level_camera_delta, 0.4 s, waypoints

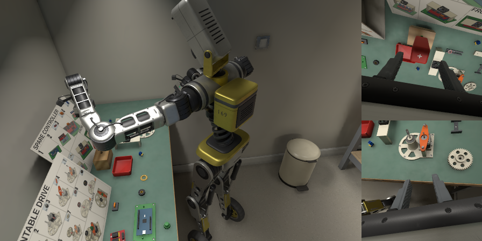R -95 765 1157, -64 73 -24, -34 1 94, 42. L -452 639 832, 1 100 0, -8 0 100, 72. Base. Camera 902, -3 61 79, 100 6 0

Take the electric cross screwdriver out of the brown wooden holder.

R500500500 L503517497500499500500
